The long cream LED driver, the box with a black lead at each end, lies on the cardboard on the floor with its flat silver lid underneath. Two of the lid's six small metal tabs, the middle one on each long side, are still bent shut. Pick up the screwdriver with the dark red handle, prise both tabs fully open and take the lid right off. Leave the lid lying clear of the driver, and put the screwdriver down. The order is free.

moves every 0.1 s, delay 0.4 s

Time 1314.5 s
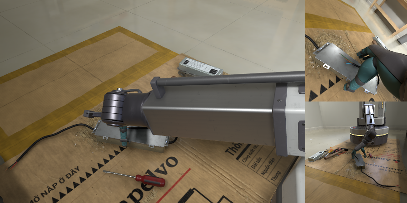C543 R478644378499600500522500598093t515490622i521604619m504605623r487605620l472602598e497585341

hold
hold
hold
Rt500503500i500497501m500496500r500497500l500498501
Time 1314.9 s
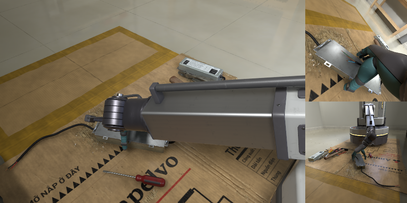C543 R478648378499600500522500598093t515490622i521604619m504605623r487605620l472602598e497588340

Rt500505500i500496501m500495500r500495500l500497502
Ri500496501m500494500
Rt500504500m500494500r500496500l500498501
Rt500504500m500494500r500496500l500497501
Rt500504500m500494500r500496500l500497501
Rt500504500m500499500r500497500l500500501
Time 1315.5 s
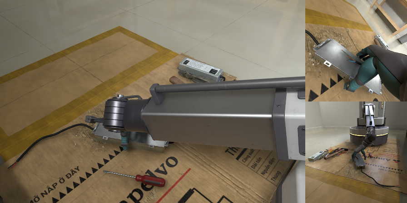C543 R478648378499600500522500598092t515494622i521600620m504601623r488601620l472600599e497588340

Rt500504500r500497500l500502499
Rt500504500i500497501r500497500
Rt500504500i500494502r500497500l500498501
Rt500499500i500504499r500497500
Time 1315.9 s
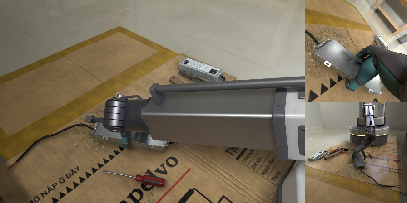C543 R478648378499600500522500598085t515498622i521599620m504597623r488596620l472596601e497588340

Rt501513500i500499500m500495500r500502500l500496502
Rt501529498i500491502m500490500l500498501
Rt502540494i500483503m500487500
Ri499484503m500486500
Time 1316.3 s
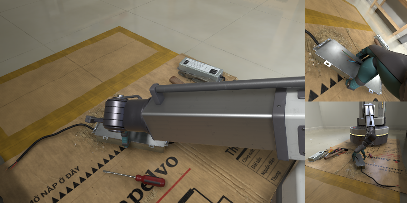C543 R478648378499600500522500598083t515501622i521598621m504598623r488593620l472597601e497588340

Rt502535493i498485502m501479500r500498500l500498501
R500498500m501478499
Rm501477499
Ri498484502r500496500
